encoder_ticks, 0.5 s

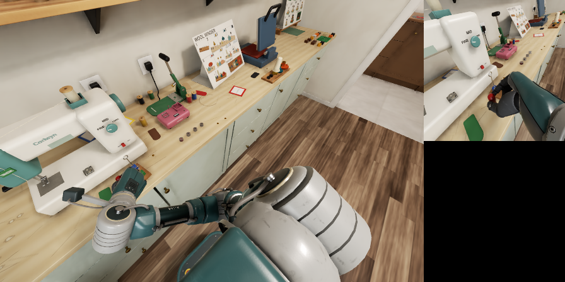R joints 17 4 -57 122 -41 -107 118, 462 49 93, 66 33 -67, 45 -89 0, 4, tips 15 33 124, 16 62 125, 6 44 64, -10 41 57, -21 40 52. Torso joints 680. Base. Camera 107 -50 574, 45 -40 -80, -66 -75 0
2243,2097,1397,3441,1586,836,3391,4,15,33,124,16,62,125,6,44,64,-10,41,57,-21,40,52,680,0,0,2048

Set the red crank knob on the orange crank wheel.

2267,2291,1613,3588,1922,968,3232,0,17,48,120,17,49,121,6,45,63,-11,42,57,-21,41,51,680,0,0,2048
